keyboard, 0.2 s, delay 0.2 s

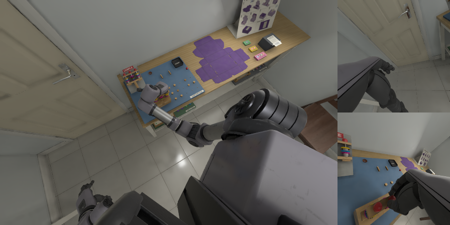R -59 724 377, 0 100 0, 44 0 90, 11, tips 15 33 124, 21 58 125, 5 60 126, -12 43 56, -28 40 51. L -347 695 -182, 0 100 0, 86 0 -51, 96, tips 15 12 123, 26 -105 124, 5 -106 125, -16 -106 122, -40 -102 103. Base. Camera 1710, 0 95 32, 100 0 0

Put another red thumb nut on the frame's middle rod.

R> z4 thumb -1 -8 1 index 0 4 0 middle 0 8 2 ring 0 0 -2 little 0 1 -1
